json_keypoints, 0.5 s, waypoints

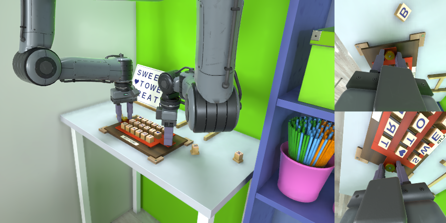R 276 14 41, 0 1 -100, 81 59 0, 35. L 289 256 41, 0 0 -100, 91 -40 1, 34. Base. Camera -355 -475 495, 72 57 -40, 63 -77 4
{"right": {"points": [276.5, 13.5, 161.3, 254.2, -1.9, 41.3, 298.3, 30.3, 41.4]}, "left": {"points": [288.3, 256.7, 160.8, 313.4, 245.3, 40.9, 264.2, 267.1, 40.6]}, "base": [0.0, 0.0, 0.000]}

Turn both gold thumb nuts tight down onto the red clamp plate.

{"right": {"points": [275.3, 13.0, 160.9, 265.4, 12.2, 40.9, 285.3, 14.8, 41.0]}, "left": {"points": [289.0, 257.5, 160.6, 295.0, 249.1, 40.6, 282.8, 265.0, 40.6]}}
